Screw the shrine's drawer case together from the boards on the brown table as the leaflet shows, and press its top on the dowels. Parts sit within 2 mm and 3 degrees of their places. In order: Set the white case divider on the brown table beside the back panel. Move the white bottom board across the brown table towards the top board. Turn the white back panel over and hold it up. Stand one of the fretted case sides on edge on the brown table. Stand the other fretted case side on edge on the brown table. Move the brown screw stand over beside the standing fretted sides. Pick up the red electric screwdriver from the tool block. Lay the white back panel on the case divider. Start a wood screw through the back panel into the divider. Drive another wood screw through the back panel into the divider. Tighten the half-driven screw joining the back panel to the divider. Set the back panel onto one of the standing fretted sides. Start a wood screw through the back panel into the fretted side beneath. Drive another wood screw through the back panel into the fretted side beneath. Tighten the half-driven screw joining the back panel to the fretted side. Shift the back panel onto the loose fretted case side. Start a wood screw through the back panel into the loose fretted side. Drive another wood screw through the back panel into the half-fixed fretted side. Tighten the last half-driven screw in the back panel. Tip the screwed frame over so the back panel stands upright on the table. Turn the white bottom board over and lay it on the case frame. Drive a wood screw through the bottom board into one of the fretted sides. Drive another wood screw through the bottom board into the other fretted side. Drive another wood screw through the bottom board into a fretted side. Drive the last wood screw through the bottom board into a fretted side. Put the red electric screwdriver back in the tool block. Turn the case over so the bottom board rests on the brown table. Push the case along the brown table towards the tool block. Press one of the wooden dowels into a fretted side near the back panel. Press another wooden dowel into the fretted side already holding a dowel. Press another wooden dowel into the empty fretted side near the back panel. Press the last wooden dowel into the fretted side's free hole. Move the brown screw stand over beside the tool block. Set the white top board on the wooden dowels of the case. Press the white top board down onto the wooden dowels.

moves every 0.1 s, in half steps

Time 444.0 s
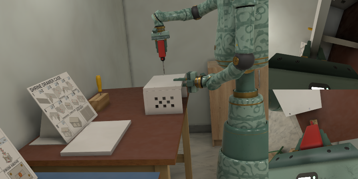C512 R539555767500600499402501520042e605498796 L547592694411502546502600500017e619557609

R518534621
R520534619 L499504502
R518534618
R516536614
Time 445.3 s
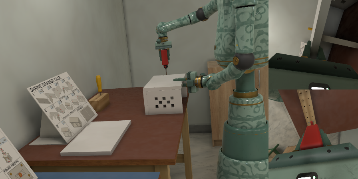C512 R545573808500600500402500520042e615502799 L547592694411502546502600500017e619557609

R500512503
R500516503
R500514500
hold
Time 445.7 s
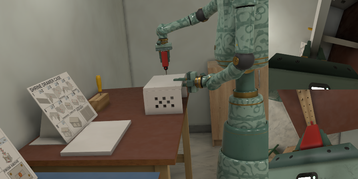C512 R545577808500600500402500520042e614503799 L547592694411502546502600500017e619557609

R500500500
R500498500
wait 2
R500500500
R500502500
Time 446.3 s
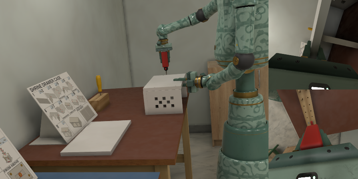C512 R545577808500600500402500520042e614504799 L547592694411502546502600500017e619557609

R500504500
R500504500
R500506500
R500506500
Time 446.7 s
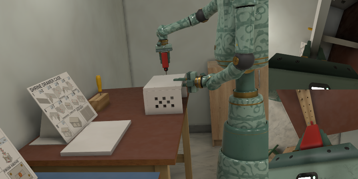C512 R545578808500600500402500520042e614504798 L547592694411502546502600500017e619557609

hold
hold
hold
R500490500
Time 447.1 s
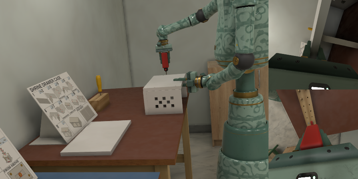C512 R545578808500600500402500520042e614504798 L547592694411502546502600500017e619557609

R500474500
R498446499
R500422497
R499404492
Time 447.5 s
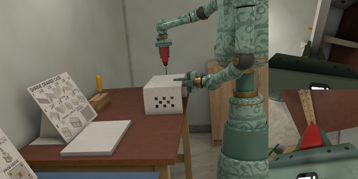C512 R545569808500600500402500520042e616500800 L547592694411502546502600500017e619557609

R499394483500500500500
R496384473
R497376466
R498374462
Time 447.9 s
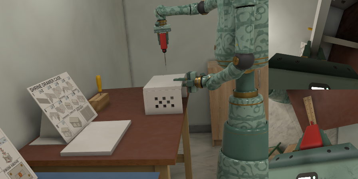C512 R545542802499600501402499520042e618492803 L547592694411502546501600500017e619557609

R497376461
R496384455
R498398443
R498430419
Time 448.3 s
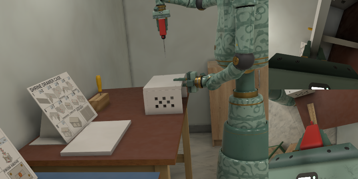C512 R545519792499600501402499520042e615484803 L547592694411502546501600500017e619557609

R499460397
R497484380
R497494371
R498498367
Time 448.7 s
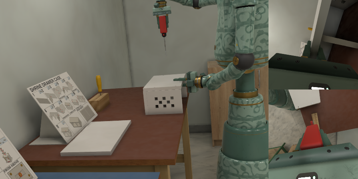C512 R545516767500600501402500520042e608481800 L547592694411502546501600500017e619557609

R498498367
R498498367
R499498368
R500498367
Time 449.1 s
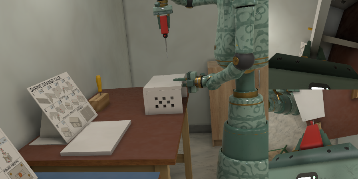C512 R545517739500600501402500520042e594479793 L547592694411502546501600500017e619557609

R500498367
R499498365
R498496367499500502500e427490419
R499498368e430492409
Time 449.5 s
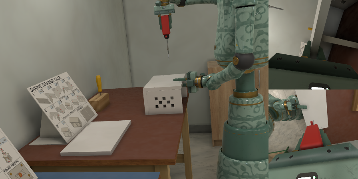C512 R545516712500600501402500520042e578475777 L547592694411502546501600500017e619557609

R500498367e435492400
R500498367
R499498368
R499498368
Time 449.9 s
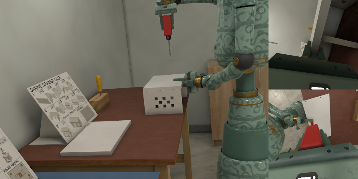C512 R545517684500600501402500520042e565473755 L547592694411502546501600500017e619557609

R501504372e469504385
R501524388e479522395
R501548406
R500576432
